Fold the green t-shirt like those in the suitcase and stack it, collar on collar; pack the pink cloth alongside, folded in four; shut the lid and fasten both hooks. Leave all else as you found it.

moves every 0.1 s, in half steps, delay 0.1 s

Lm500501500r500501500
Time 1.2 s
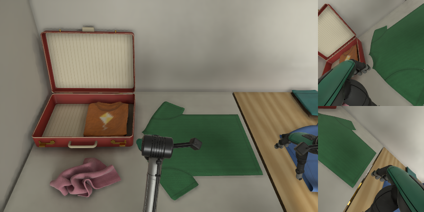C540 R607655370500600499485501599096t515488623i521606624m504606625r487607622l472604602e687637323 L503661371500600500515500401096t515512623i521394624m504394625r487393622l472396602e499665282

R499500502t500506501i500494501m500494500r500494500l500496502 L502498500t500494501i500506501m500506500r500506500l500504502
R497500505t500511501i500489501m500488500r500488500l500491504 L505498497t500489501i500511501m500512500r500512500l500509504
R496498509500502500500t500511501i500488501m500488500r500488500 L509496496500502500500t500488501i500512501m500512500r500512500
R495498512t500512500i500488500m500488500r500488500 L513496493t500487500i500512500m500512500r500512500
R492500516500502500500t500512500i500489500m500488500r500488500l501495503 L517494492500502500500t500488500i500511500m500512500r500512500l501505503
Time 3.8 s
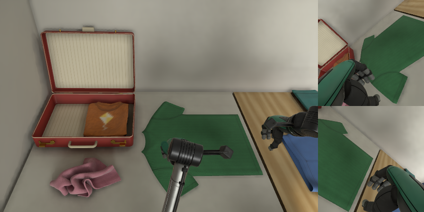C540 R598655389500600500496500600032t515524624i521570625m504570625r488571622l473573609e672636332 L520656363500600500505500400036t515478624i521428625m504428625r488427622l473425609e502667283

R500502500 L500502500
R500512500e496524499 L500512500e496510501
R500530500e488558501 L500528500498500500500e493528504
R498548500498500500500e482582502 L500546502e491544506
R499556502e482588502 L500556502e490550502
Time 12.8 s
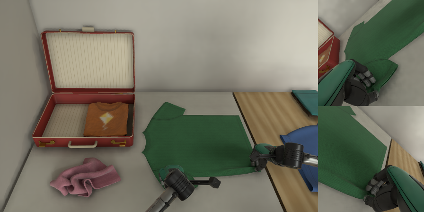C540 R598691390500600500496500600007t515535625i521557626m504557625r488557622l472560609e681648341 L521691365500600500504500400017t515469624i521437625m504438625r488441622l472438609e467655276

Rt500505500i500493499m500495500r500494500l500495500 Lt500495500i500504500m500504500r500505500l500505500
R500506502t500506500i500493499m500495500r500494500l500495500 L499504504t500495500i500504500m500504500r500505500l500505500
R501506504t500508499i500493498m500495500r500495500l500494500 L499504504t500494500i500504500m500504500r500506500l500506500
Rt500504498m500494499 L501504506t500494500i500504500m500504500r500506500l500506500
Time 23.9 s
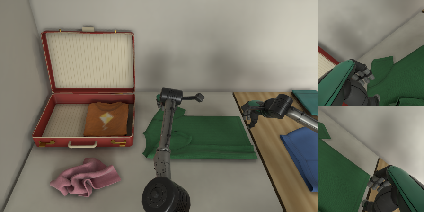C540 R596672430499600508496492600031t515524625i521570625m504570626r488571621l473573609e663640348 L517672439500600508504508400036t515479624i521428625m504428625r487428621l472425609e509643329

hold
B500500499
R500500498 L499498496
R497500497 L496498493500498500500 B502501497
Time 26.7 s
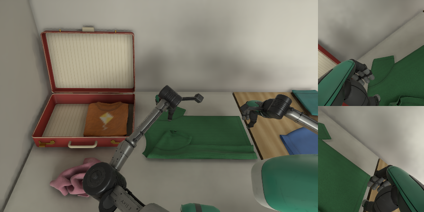C540 R595672430500600509496491600031t515524625i521570625m504570626r488571621l473573609e663641349 L517672439500600509505509401036t515479624i521428625m504428625r487428621l472425609e468655347

R485500489498496500500 L484498477498496500500e481488482 B507507488
R487498489500496500500 L487498479498496500500 B506506490
R491500490 L489498482500496500500 B505505492
R494500493500498500500 L492500485 B504504494
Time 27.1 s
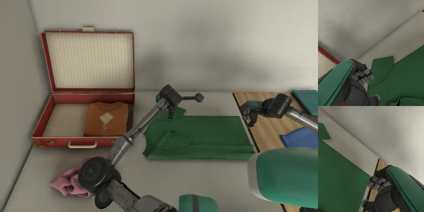C540 R595672430500600508496492600031t515524625i521570625m504570626r488571621l473573609e663641349 L517672439500600508504508400036t515479624i521428625m504428625r487428621l472425609e464653350

R495500495500498500500 L495498489 B503503495
hold
hold
L500498498
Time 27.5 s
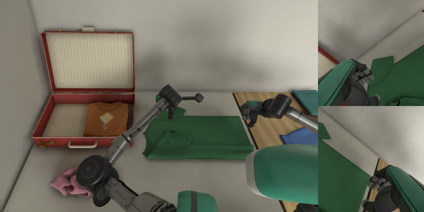C540 R596672430500600508496492600031t515524625i521570625m504570626r488571621l473573609e663641349 L517672439500600508504508400036t515479624i521428625m504428625r487428621l472425609e462653351

hold
hold
L500500502
R500498508498500500500 L500498510498500500500
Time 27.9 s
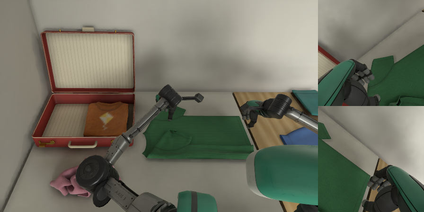C540 R596672430500600508496492600031t515524625i521570625m504570626r488571621l473573609e663641349 L517672439500600508504508400036t515479624i521428625m504428625r487428621l472425609e462653351

R500500516 L503498520
R501500529496500499500 L502502534496500499500
R501502537494500499500 L503504547494500499500
R500504541494500499500 L505504554494500499500
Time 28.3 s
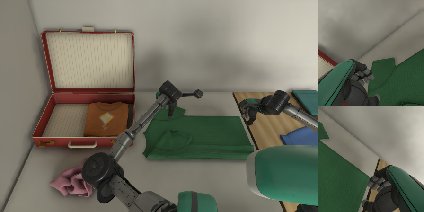C540 R596672434500600505496495600031t515524625i521570625m504570626r488571621l473573609e661641351 L517672445500600506504506400036t515479624i521428625m504428625r487428621l472425609e465653354

R500508543494500499500 L505506556494500501500
R500508541 L503506555496500501500
R499508539498500500500 L503508555498500500500
R499510537498500500500 L501510553498500500500
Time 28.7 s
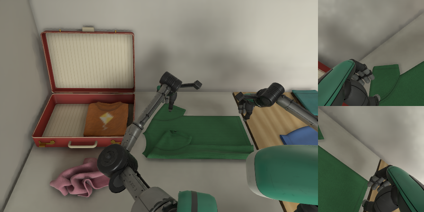C540 R595674443500600501496499600031t515524625i521570625m504570626r488571621l473573609e653640355 L518674456500600501504501400036t515479624i521428625m504428625r487428621l472425609e474653362

R500512535 L500514551
R500516533 L502516549
R499520531 L501520547
R498524527 L499524546
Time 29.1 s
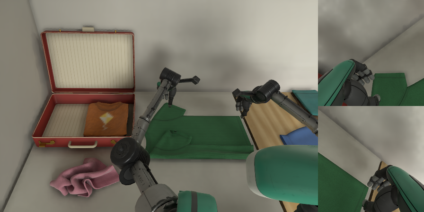C540 R595678451500600500496500600031t515524625i521570625m504570626r488571621l473573609e646641357 L518677467500600499504499400036t515479624i521428625m504428625r487428621l472425609e483652368

R499526523 L499530539
R500524518 L499524531
R499516513 L499516521
R499506506 L498508511
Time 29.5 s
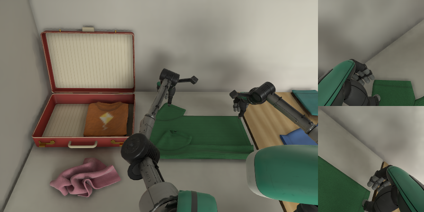C540 R595683456500600500496500600031t515524625i521570625m504570626r488571621l473573609e640642358 L518683475500600499504499400036t515479624i521428625m504428625r487428621l472425609e491651372

hold
hold
hold
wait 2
R500504498 L500502498
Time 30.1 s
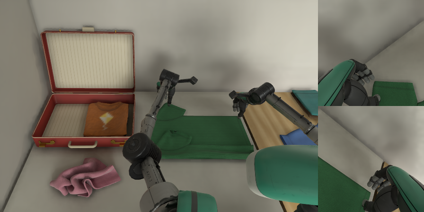C540 R595684456500600500496500600031t515524625i521570625m504570626r488571621l473573609e639643358 L518684476500600500504500400036t515479624i521428625m504428625r487428621l472425609e492651372

R500508498 L500506498
R500512498 L502512500
R500514500 L502516500
R500516500 L501516498
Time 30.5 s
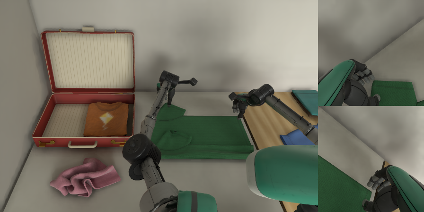C540 R595686456500600500496500600031t515524625i521570625m504570626r488571621l473573609e640644358 L518686476500600500504500400036t515479624i521428625m504428625r487428621l472425609e492652372

R500518498 L500516498
R500516498e502500500 L500516498
R500516500 L500516498
R500512500 L502512500
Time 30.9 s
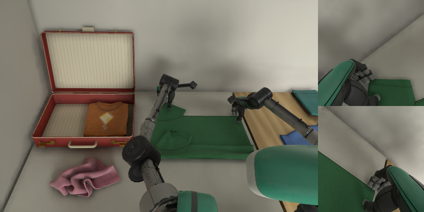C540 R595689456500600500496500600031t515524625i521570625m504570626r488571621l473573609e640645358 L518690475500600500504500400036t515479624i521428625m504428625r487428621l472425609e492654371

R500510498 L502510500
R501504498
hold
R500502500
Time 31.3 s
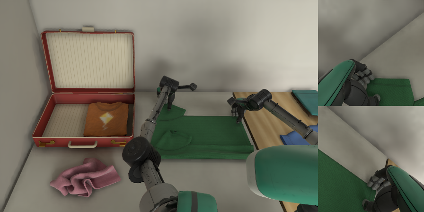C540 R595691456500600500496500600031t515524624i521570625m504570626r488571621l473573609e640645358 L518691475500600500504500400036t515479624i521428625m504428625r487428621l472425609e492655371

hold
Rt500499500
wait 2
R500504498t500505500i500495500m500494500r500495500l500495500 L500502498t500495500i500505500m500505500r500505500l500506500
R501504496 L499504496
R501504496i500494500m500494500r500495500l500495500 L499504494m500505500l500506500
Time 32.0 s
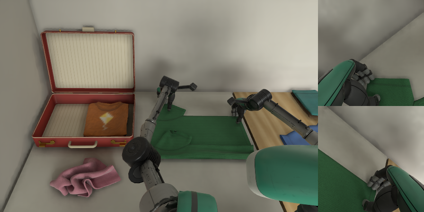C540 R595691456500600500496500600030t515524624i521569626m504569626r488570621l473572609e640646358 L518691475500600500504500400034t515478624i521428625m504429625r487428621l472426609e492655371

R501506496t500505500i500494500m500494500r500495500l500495500 L499504494t500496500i500505500m500505500r500505500l500505500
R501506496t500505500i500494500m500494500r500495500l500495500 L501504496t500496500i500505500m500505500l500505500
R501504496i500494500m500494500r500495500l500495500 L501504496i500505500m500505500r500505500l501505500
R501506496t500505500i500494500m500494500r500495500l500495500 L501504494t500496500i500505500m500505500r500505500l501505500
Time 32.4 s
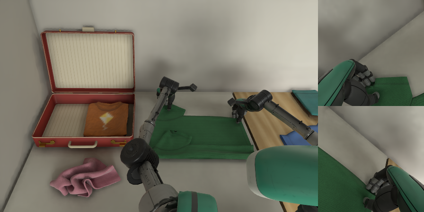C540 R595691454500600500496500600017t515530625i521561626m504561626r488563621l473565609e641646358 L518691474500600500504500400022t515472624i521435625m504436625r487435621l472434609e490655370

R501506496t500505500i500494500m500494500r500495500l500495500 L499504494t500496500i500505500m500505500r500505500l500505500
R501506496t500505500i500494500m500494500r500495500l500495500 L499504494t500496500i500505500m500505500r500505500l500504500
R501506496t500506500i500493500m500494500r500495500l500495500 L499504494t500496500i500505500m500505500r500505500l500504500e489498497
R501506496t500506500i500493499m500494500r500495500l500495500 L501504494t500496500i500505500m500505500r500505500l500505500
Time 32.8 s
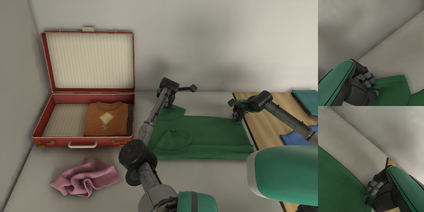C540 R595691453500600500496500600005t515534625i521555626m504554626r488557622l472559609e643646357 L518691473500600501504501400012t515468624i521441625m504442625r487441621l472440609e489656370

R501506496t501506499i500493498m500494499r500495500l500495500 L501504494t499496500i500505500m500505500r500505500l500505500
R501506498t501507499r500495500l500495500 Lt499496500i500505500m500505500r500505500l500505500
Rt501510497i499494498m500496498r500495500l500494500 Lt500496500i500506500m500505500r500505500l500505500
R502506500t503524490i498486494m501493496 Lt500495500i500506499m500505500r500505500l500505500
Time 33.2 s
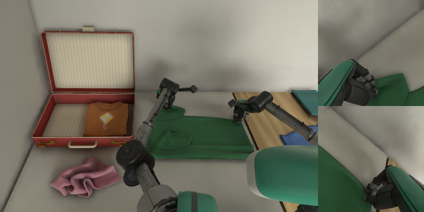C540 R595691452500600501496499600000t515537625i521551626m504549626r488551622l472553609e644646357 L518691472500600501504501400002t515464624i521446626m504447626r487447622l472446609e487656369

Rt505537481i497478490m501489493 Lt500494500i500506499m500505500r500505500
Rt506541478i498476488m502487493 L500506500t500492499m500504499
Lt501488496i499507497m500504498
Lt503473489i498515494m501508496
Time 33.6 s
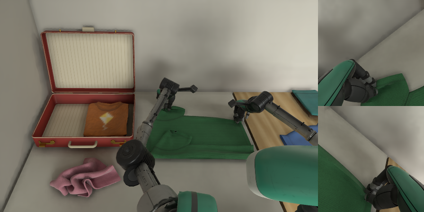C540 R595691452500600501496499600000t515539625i521550626m505549626r488547622l472548609e644646357 L518691472500600500504501400000t515463626i521449626m504451626r487453622l472450609e487656369

Rt506540478i497476488 Lt505460479i497522489m501512493
Lt506457476i498523488m501512493
hold
Lt505458477
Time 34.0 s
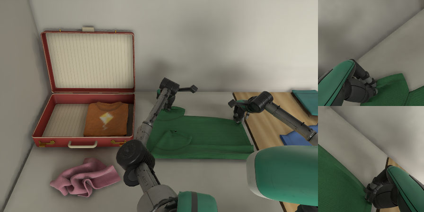C540 R595691452500600500495500600000t514540625i522551626m502548626r488547622l472548609e644646357 L518691471500600500504500400000t515462625i521450626m505451626r487454622l472451609e487656369

hold
L500504500
R502502500 L500498500
R502500500 L500490498i497524488
R502496500502502500500 L499480496502500500500
R501490498504502499500 L500470492504500499500
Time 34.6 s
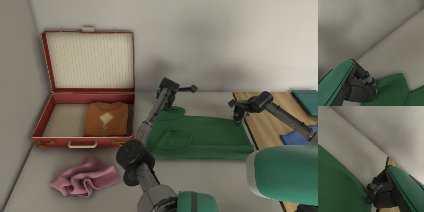C540 R595691452500600500496500600000t514540625i522551626m502548626r488547622l472548609e644646357 L518690471500600500504500400000t515461625i521449626m505451626r487454622l472451609e487656369

R501486494506500501500 L501464487506500501500
R501484494 L500460484506500501500
R501486494506500501500 L500462482506500501500
R500486492506500501500 L501462477506500501500
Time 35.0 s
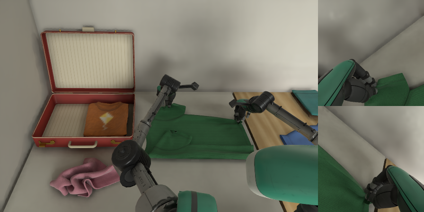C540 R595689452500600503496496600000t514540625i522551626m502548626r488547622l472548609e646646356 L518683469500600504504504400000t515461625i521449626m505451626r487454622l472451609e484655368

R502486489506500501500 L501460471506500501500
R501486487508500500500 L502458465506500501500
R499486488510500500500 L502462458508500500500
R501490485508500500500 L501468454508500500500
